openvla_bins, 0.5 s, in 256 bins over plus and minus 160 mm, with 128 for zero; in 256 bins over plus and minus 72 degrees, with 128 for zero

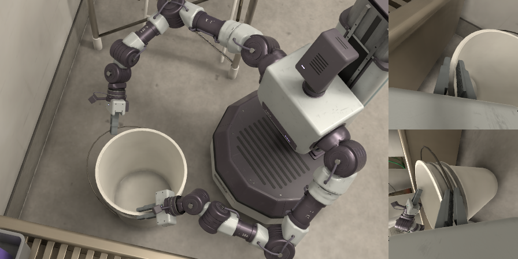R -289 22 1827, -11 96 25, -35 -27 90, 5. L -191 284 1712, -87 25 43, -8 -92 38, 15. Camera 2056, 7 -38 -92

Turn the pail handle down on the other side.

129 152 178 113 158 127 0 128 128 128 128 128 128 0
